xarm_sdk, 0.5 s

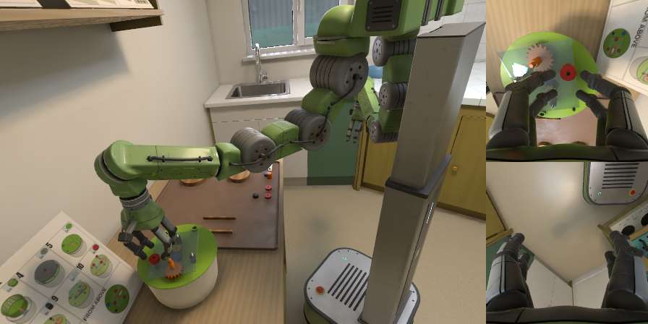R 251 -384 35, 0 0 -100, 0 100 0, 126, tips 18 -74 147, 18 74 147, -18 74 147, -18 -74 147. L 253 751 164, 0 -1 -100, 76 64 -1, 37, tips 18 28 147, 18 -25 147, -18 -23 147, -18 24 147. Base. Camera -267 874 647, 66 -57 -49, -69 -71 -12
right.set_servo_cartesian([251.3, -383.6, 35.3, -179.9, -0.1, 180.0])
right.set_gripper_position(850)
right.move_thumb(18.4, -73.9, 146.7)
right.move_index(18.4, 73.7, 146.7)
right.move_middle(-18.4, 73.7, 146.7)
right.move_ring(-18.4, -73.7, 146.7)
left.set_servo_cartesian([252.8, 750.8, 164.0, -179.7, 0.2, 130.1])
left.set_gripper_position(247)
left.move_thumb(18.4, 27.5, 146.9)
left.move_index(18.4, -25.2, 146.8)
left.move_middle(-18.4, -23.5, 146.7)
left.move_ring(-18.4, 23.6, 146.8)
base.move(0.0, 0.0, 0.0)

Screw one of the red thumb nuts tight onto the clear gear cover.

right.set_servo_cartesian([251.2, -383.9, 35.0, -180.0, 0.0, 180.0])
right.move_index(18.4, 73.6, 146.7)
right.move_middle(-18.4, 73.6, 146.7)
right.move_ring(-18.4, -73.6, 146.7)
left.set_servo_cartesian([252.6, 750.1, 176.5, -179.7, 0.2, 130.1])
left.set_gripper_position(227)
left.move_thumb(18.3, 25.4, 146.6)
left.move_index(18.4, -24.8, 146.7)
left.move_middle(-18.4, -24.1, 146.9)
left.move_ring(-18.4, 24.5, 146.9)
base.move(0.1, -0.1, 0.0)
